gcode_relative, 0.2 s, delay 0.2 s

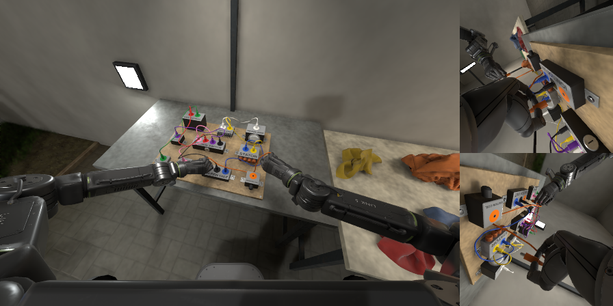R 487 -156 165, 93 -17 -33, 19 98 4, 1, tips 15 29 90, 15 48 91, 5 37 52, -9 36 47, -18 35 43. L 537 99 81, 88 -34 -33, 37 93 2, 1, tips 15 -30 90, 16 -48 91, 6 -38 53, -9 -36 47, -18 -35 42. Base. Head 0 50. Camera 130 0 621, 64 0 -77, 0 -100 0

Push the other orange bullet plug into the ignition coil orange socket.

T1 G91 G1 X0.0 Y0.0 Z0.0 A0.0 B0.0 C0.0 S0.0
T2 G91 G1 X0.0 Y0.0 Z0.0 A0.0 B0.0 C0.0 S0.0
